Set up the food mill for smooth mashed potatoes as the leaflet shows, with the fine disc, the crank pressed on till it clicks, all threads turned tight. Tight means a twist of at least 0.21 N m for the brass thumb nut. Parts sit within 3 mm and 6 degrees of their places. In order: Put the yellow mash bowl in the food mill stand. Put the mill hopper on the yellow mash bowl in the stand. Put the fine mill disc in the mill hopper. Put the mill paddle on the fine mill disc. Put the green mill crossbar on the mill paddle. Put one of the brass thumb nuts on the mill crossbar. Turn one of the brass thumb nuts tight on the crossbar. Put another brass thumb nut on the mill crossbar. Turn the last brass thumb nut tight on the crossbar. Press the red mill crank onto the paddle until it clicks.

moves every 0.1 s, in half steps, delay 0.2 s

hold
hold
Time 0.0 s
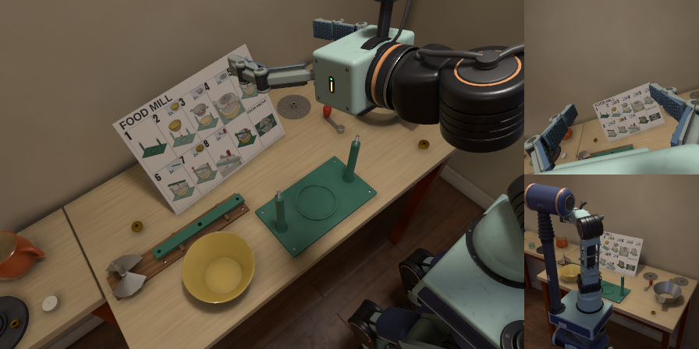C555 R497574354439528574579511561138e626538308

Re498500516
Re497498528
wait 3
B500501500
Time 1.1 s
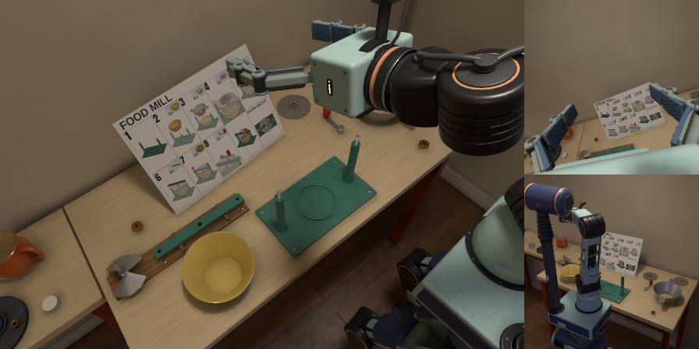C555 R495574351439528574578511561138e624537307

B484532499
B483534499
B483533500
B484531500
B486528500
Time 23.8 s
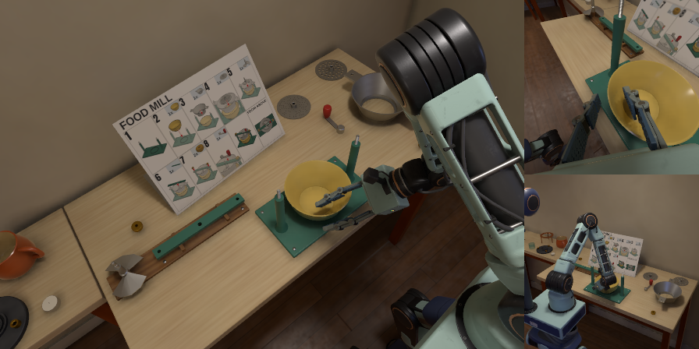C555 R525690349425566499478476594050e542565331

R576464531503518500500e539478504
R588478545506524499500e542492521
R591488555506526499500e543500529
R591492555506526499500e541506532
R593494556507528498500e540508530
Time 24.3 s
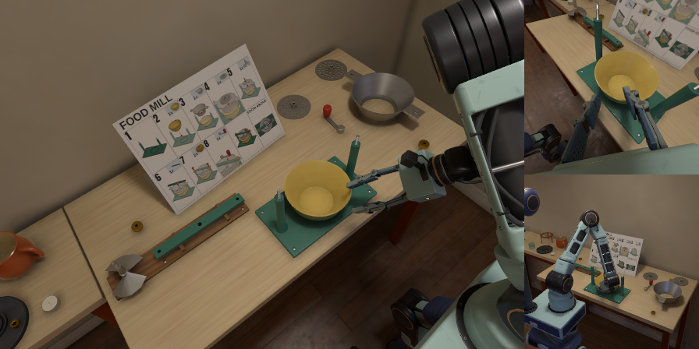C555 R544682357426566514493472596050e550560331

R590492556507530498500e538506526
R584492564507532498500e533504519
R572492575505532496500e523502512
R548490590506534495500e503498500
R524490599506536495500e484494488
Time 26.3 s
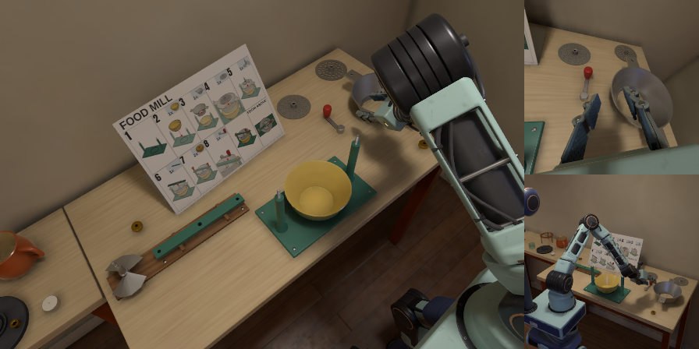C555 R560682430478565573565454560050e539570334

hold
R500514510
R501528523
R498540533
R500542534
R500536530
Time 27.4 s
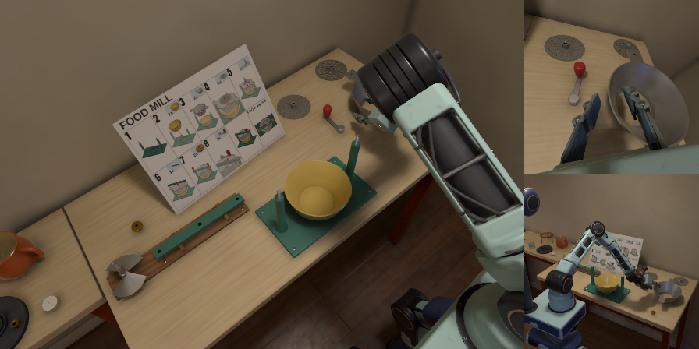C555 R560695440478565573566455560050e539584344

hold
R501500498500500500460
R501500498500500500460
R500500500500500500460
R499500502500500500461
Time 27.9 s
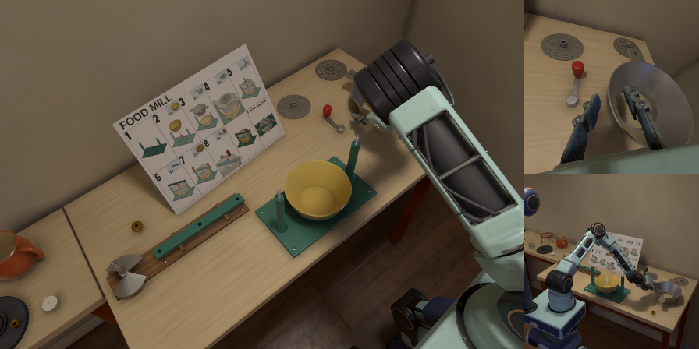C555 R560696440478565573566454560044e538585344

R500500500
hold
hold
hold
R500498500
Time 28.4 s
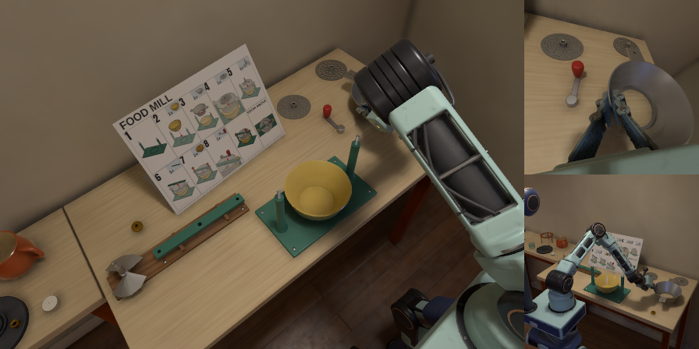C555 R560696440478565573566455560004e538585344

R500488500
R500476500
R502462501
R500456500
R500460500
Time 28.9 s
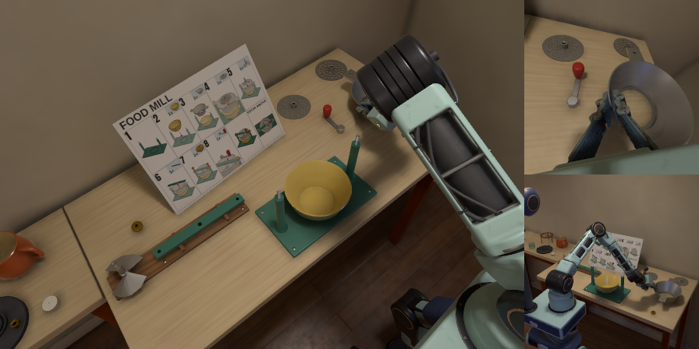C555 R560694440478565572566455560004e540581343

R500470500
R500484500
hold
R500498500502500497500
hold
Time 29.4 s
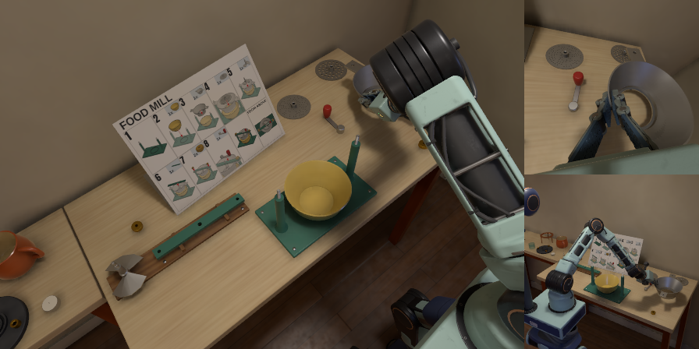C555 R560686440478565572566455560004e541576340

hold
R500480497501494498500
R495462494503490500500
R480446483503482500500
R458440469502472497500
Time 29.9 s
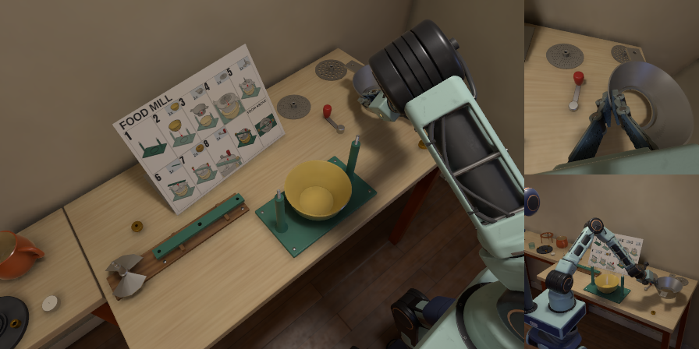C555 R560684440476565572564455562004e543573339

R436448455502466497500
R417464444501464498500e499468464
R411476439502466501500e493474465
R410476437503466500500e496474465
R410474437503464500500e498476466
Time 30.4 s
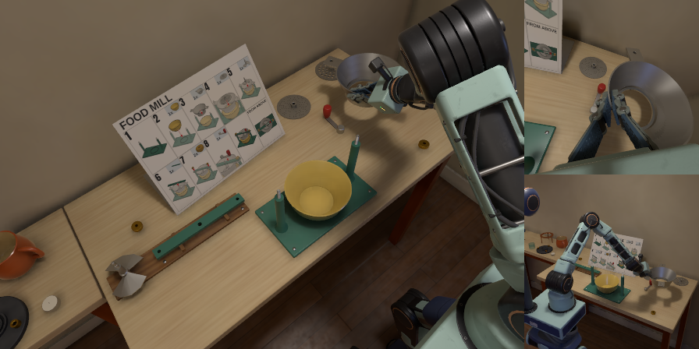C555 R544672430458565563545454577004e545562330

R411474435500464500500e501478468
R420474434500462500500e504478471
R432472427503462500500e506478472
R453474418503462500500
R473474411503464500500
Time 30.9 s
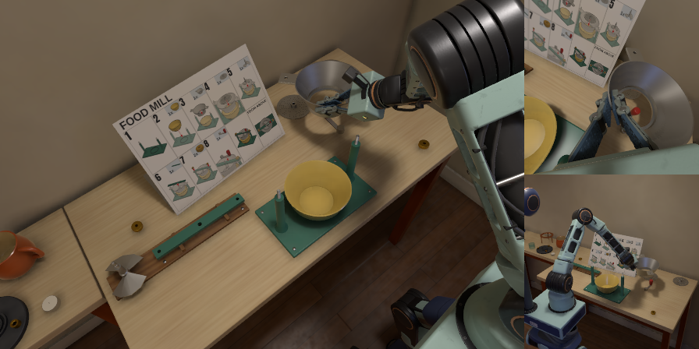C555 R521666412439565545517455588004e545556321

R499474407502464501500
R518474401502462501500
R530474398500462500500
R536476397500464500500
R537476398502464501500e535478476
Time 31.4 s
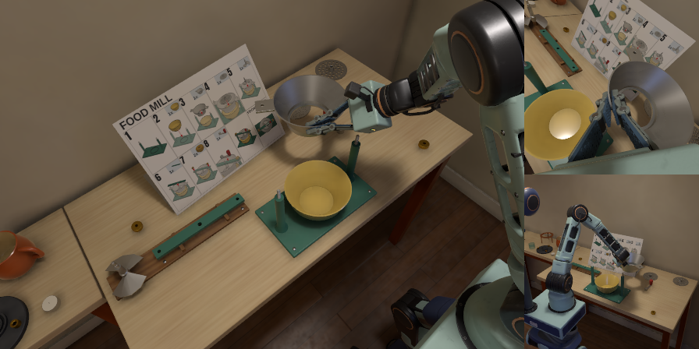C555 R519659387427565522486454588004e554547314

R537476398502464501500e532482474
R536476397500464500500e538480468
R535482402500466500500
R526512430502470501500
R516542462502476501500
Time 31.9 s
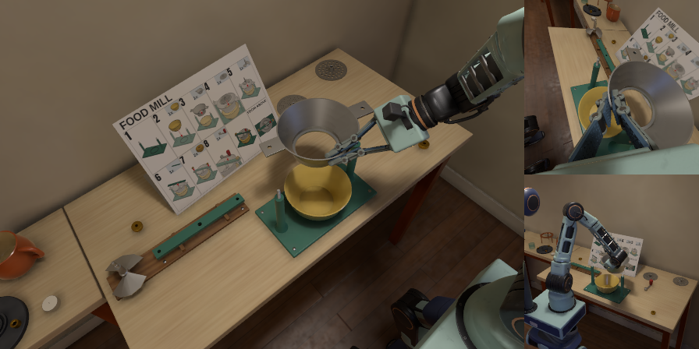C555 R528653359424565496458455579004e564541305

R506550485500484500500
R502536497500494500500
R501518498
R500506500
hold
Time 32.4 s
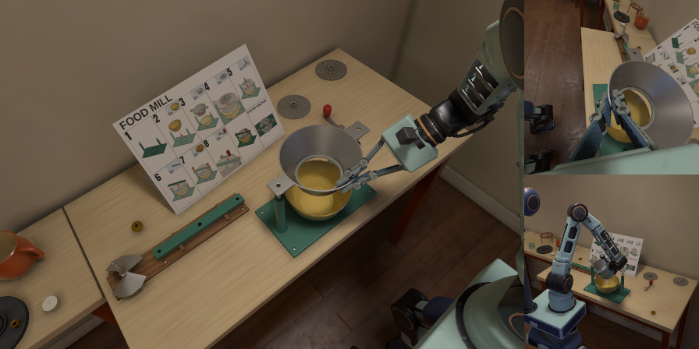C555 R531662351425565484446455571004e558546315

hold
R500504500502500504500
R500512500501502506500
R500516500
R501516498
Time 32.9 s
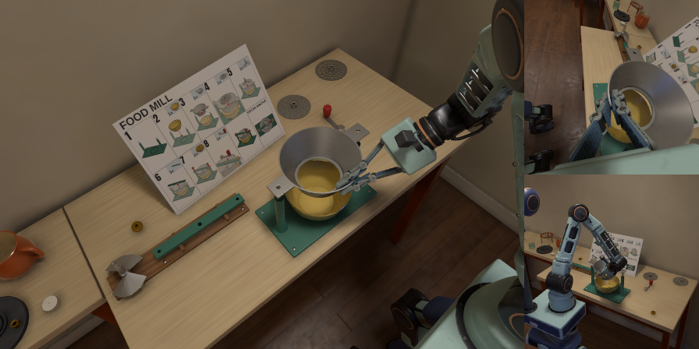C555 R531663351425564485447455571004e558548317

R500520500
R502526501
R502528501
R500524500
R501514498
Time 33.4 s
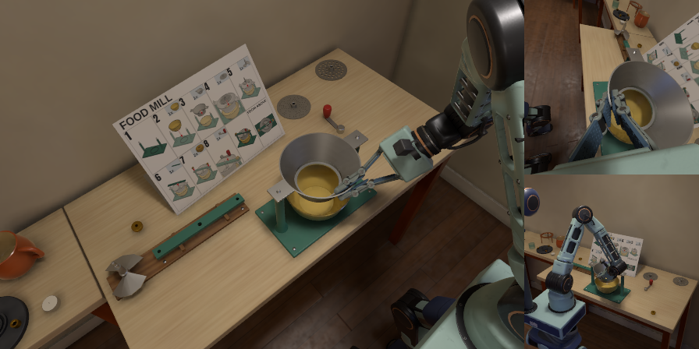C555 R531669351424563485448454572004e556551321

hold
R500498500500500503500
hold
R500500500499500502540
R500500500499500502540
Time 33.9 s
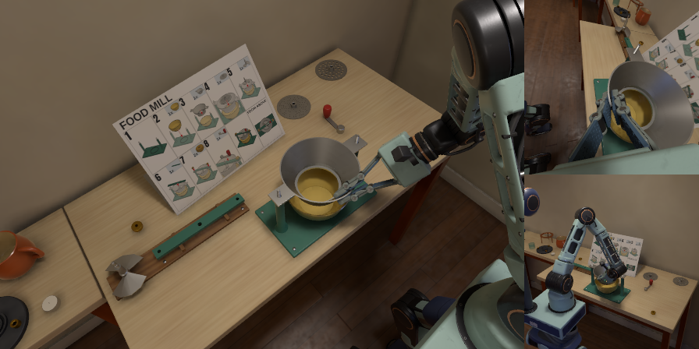C555 R531672351424563485448454572004e554553324

R500500500500500500540
R500500500500500500538
hold
hold
hold
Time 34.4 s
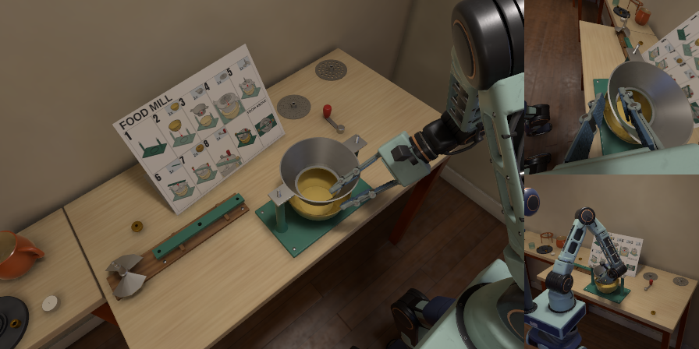C555 R531672351424563485448454572045e554553324

hold
R511486498
R523470499
R534446498500502500500e527466463
R533428502498508499500
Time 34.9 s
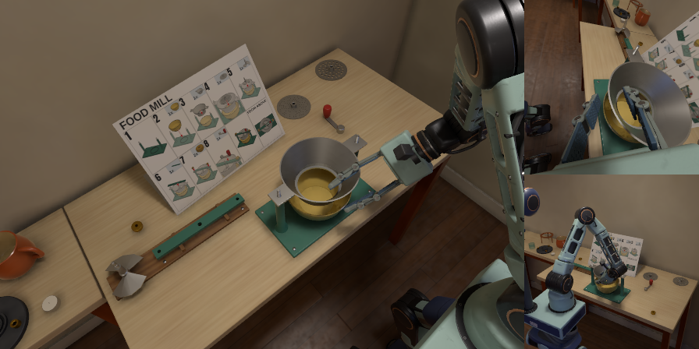C555 R533669351424563485448454572050e557551323

R513430527495518496500
R493444557492526494500
R477474585490530493500
R474494603489534495500
R471504610491534496500e461526529
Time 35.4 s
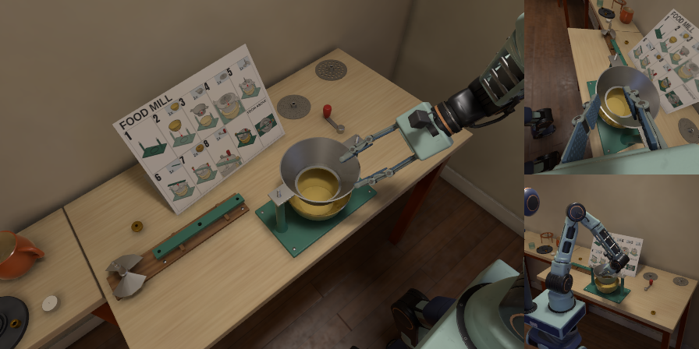C555 R535654362425566496460460583050e562543311

R472504613492534494500e460528528
R473504611492534494500e463528527
R473504611494536495500e464528528
R474506610494536495500
R472506609491534496500
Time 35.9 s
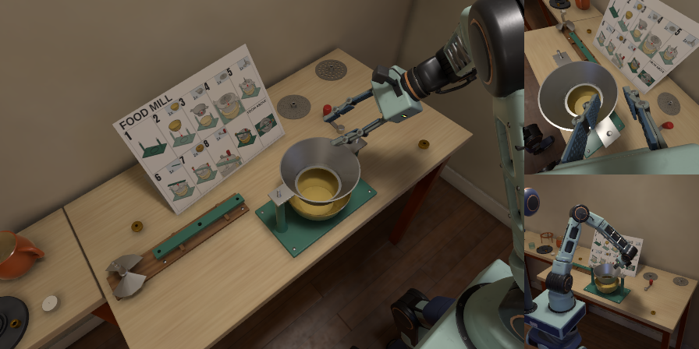C555 R528655392430570512486470594050e552551319

R473506611492534497500
R473506611492536497500
R473504611491536498500e468548536
R472504609492534501500e472552539
R474506610492536501500e476556542
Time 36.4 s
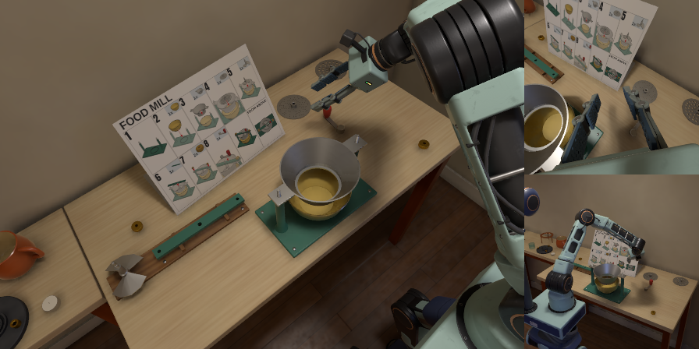C555 R520656421439575525515480597050e544562329

R475508608490536500500e481560543
R475516608491536498500e483566547
R476528604492538501500e484574548
R480554585493536502500
R485580564493536502500
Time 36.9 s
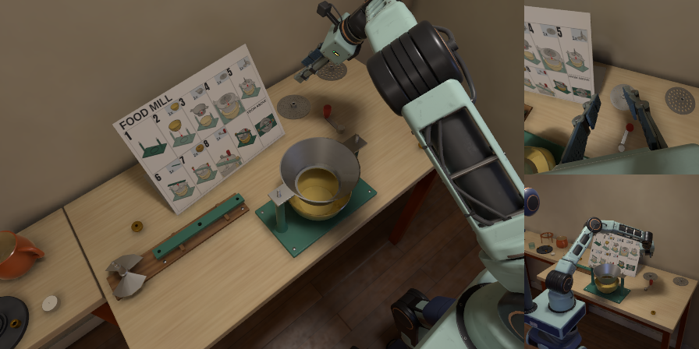C555 R514660450449579535545490589050e539579342

R492602538492532504500
R497610518494528505500
R502606504495524504500e480552507
R501592498496520502500
R503570500497514500500
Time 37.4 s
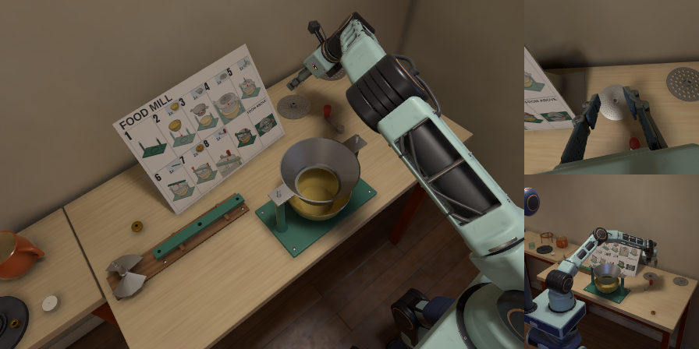C555 R511685459457580541568498573050e536597348

R502546501497510500500
R502520501
hold
R501502498
hold
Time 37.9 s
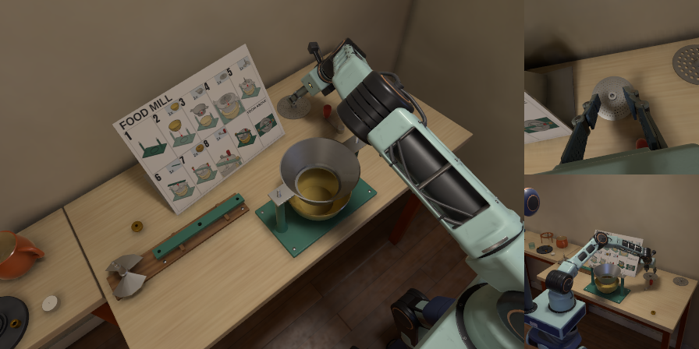C555 R512696459460581543573500568050e535602349

R497502500
R495514504
R492530507
R490536510
R490532510
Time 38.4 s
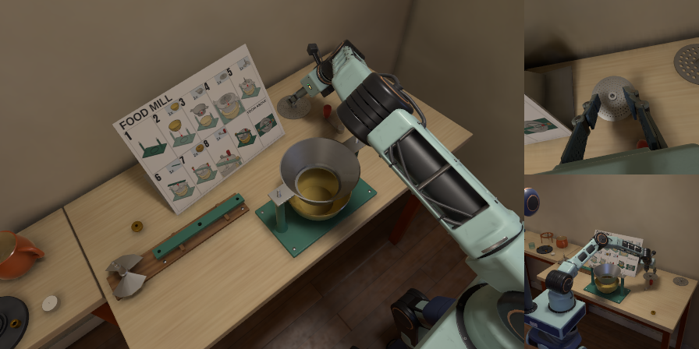C555 R511699460460581543573500568050e535605350

R494528508
R492524507
R495516504
hold
hold
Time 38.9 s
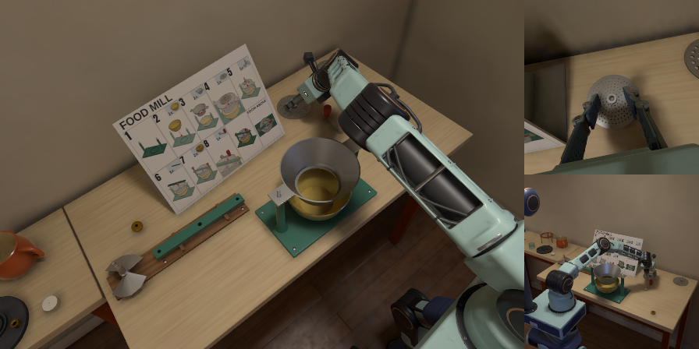C555 R509706462460581543573500568050e536611352

R500500500499500502460
R500500500500500500460
R502500501500500500460
R500500500500500500461
hold
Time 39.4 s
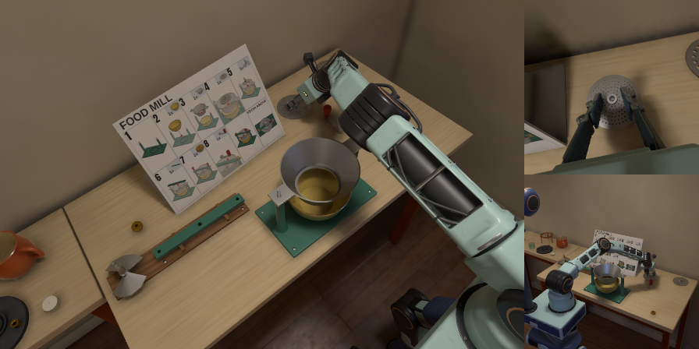C555 R509706462460581543573500568026e536611352

hold
R500500500
R500490500
R500478500
R500462500e493482492
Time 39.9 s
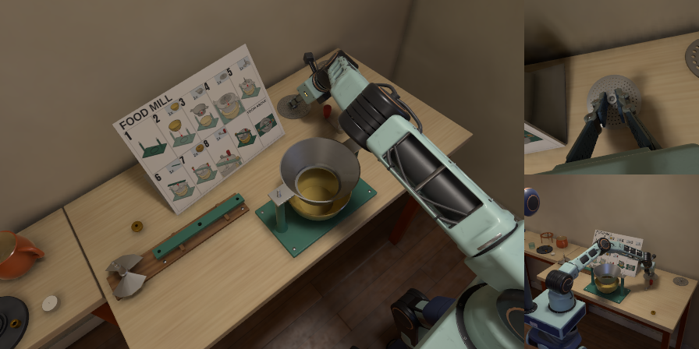C555 R509706462460581543573501568018e536611352

R500458500
R500464500
R500472500
R500484500
hold
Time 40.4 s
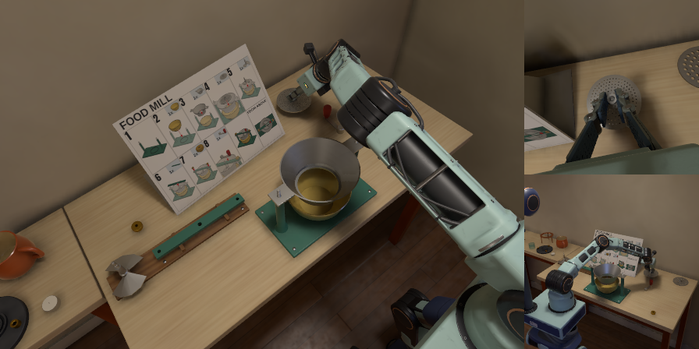C555 R509697462460581543573501568018e535606351

hold
hold
R500480500
R500458500500498500500
R501430498500496500500
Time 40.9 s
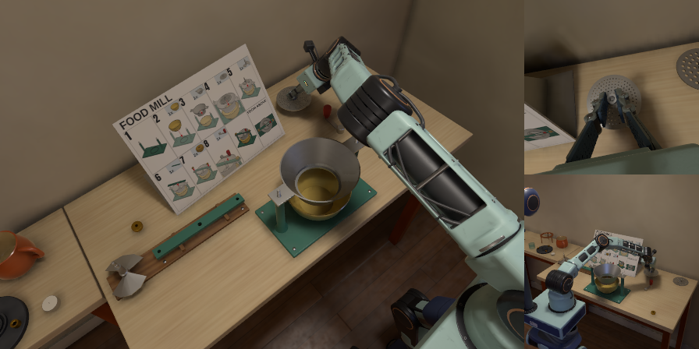C555 R509695462460581543573501568018e535605350

R501412498500494500500
R501396498500494500500e504458488
R501388498500494500500
R500388493500492500500
R501394481500492500500
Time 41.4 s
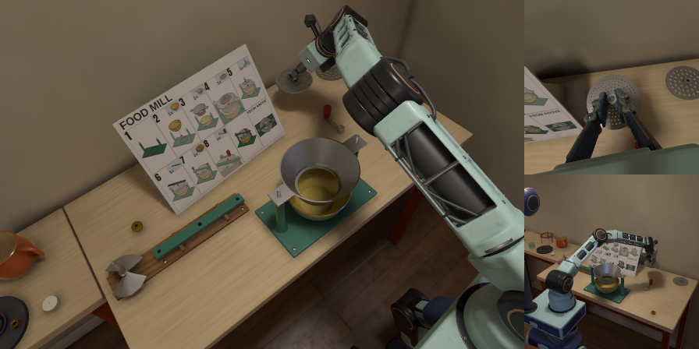C555 R509671462458581541570500571018e537594347

R507408453500490500500
R510430423500488500500e487422441
R511464404500488500500
R510494391500490500500
R512510385498490499500
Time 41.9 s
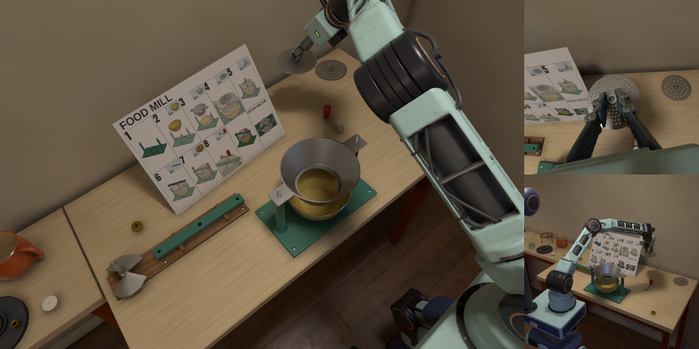C555 R511650447454580538563499578018e536574335

R514510383497488498500
R514512386496488499500e509446434
R514512389497490500500e513450435
R513512388498490499500
R513512388498488499500
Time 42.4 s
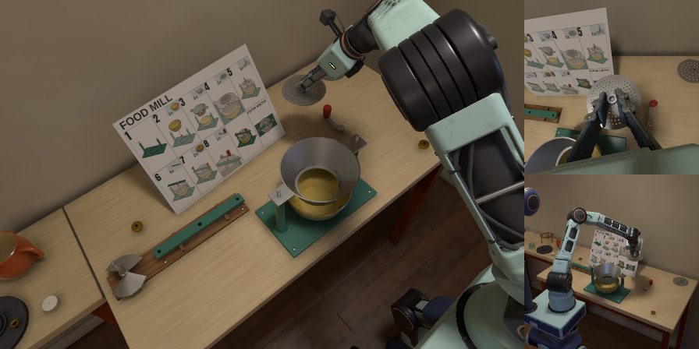C555 R514652416450580534556500583018e537557315

R514512386498488499500
R514512386498490499500
R513510388498490499500e551460441
R513514391498488499500
R513530398498488499500
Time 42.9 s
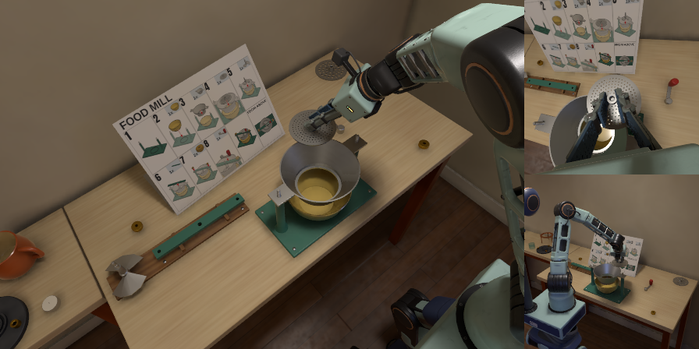C555 R517654386448580529548499588018e550543297

R512550412497490500500
R506570448498492499500
R501580481498492499500
R498568499e425544544
R502544501
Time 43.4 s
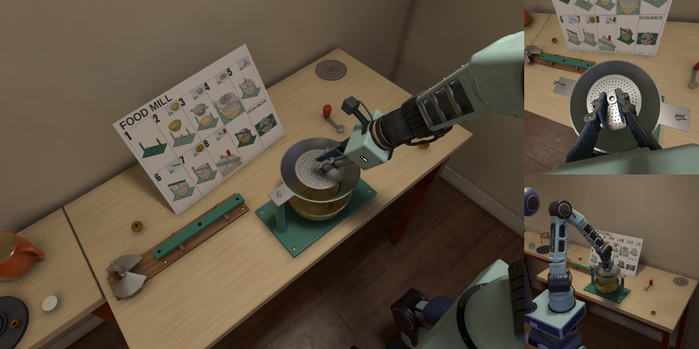C555 R519669368446580524540499592018e550543297

R501520498
hold
hold
hold
R500506500
R500512500
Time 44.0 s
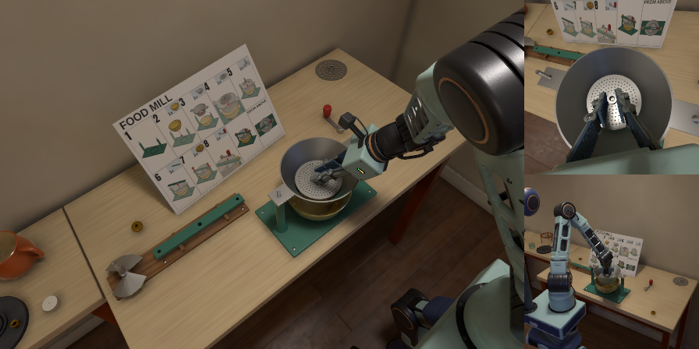C555 R520675368446581524540500592018e543548301

R500514500
R501514498
R501514498
R500516500
R500510500
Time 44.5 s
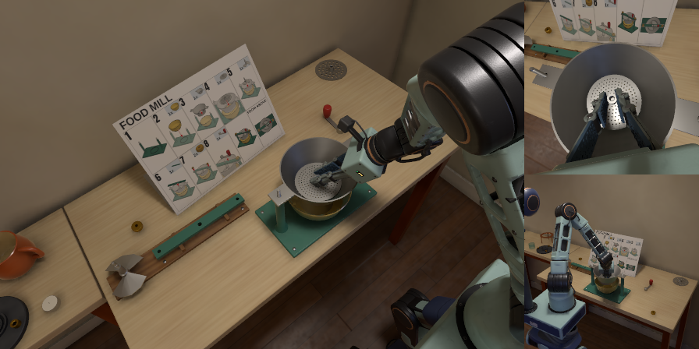C555 R519678368446580524540500592018e540550304

hold
R501500498
hold
hold
R500500500
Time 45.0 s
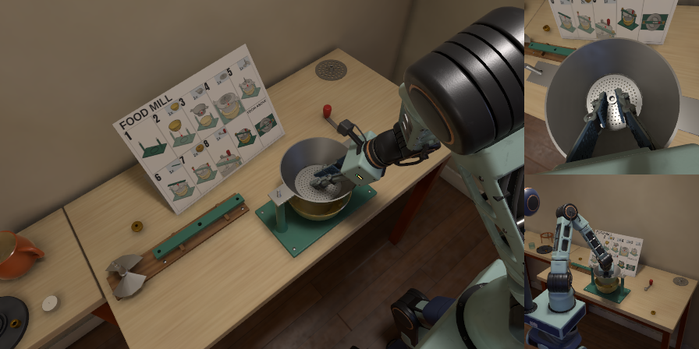C555 R520680368446581524540500592018e539551305

R500500500500500500532
hold
hold
hold
hold
hold
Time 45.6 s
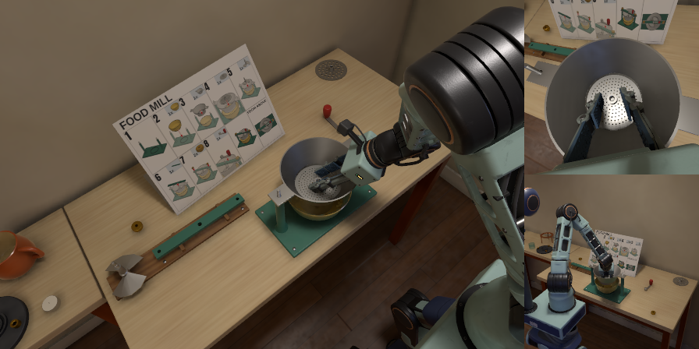C555 R520680368446581524540500592050e539551305

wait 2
R505486496
R512468494
R520444493
R523424492500498500500e582446449
R519406491500496500500e605444438
